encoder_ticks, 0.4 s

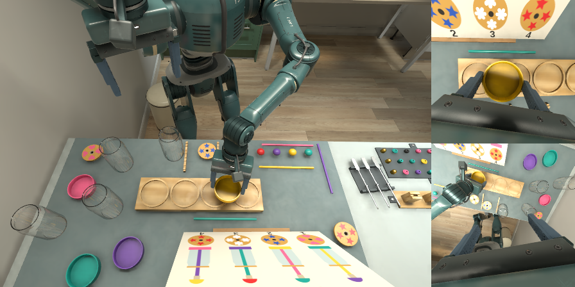R joints -15 138 39 94 137 -99 31, 385 -288 453, 0 0 -100, 0 -100 0, 103. L joints 82 -11 -95 59 -106 66 -146, 524 -166 96, 27 -21 -94, -63 -78 0, 83. Torso joints 416. Base. Camera 718 -321 726, -47 26 -84, 45 89 2
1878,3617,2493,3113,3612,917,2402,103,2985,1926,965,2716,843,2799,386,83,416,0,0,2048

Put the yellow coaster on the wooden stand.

1878,3617,2493,3114,3612,917,2402,103,2952,1860,948,2650,837,2772,365,72,416,0,0,2048
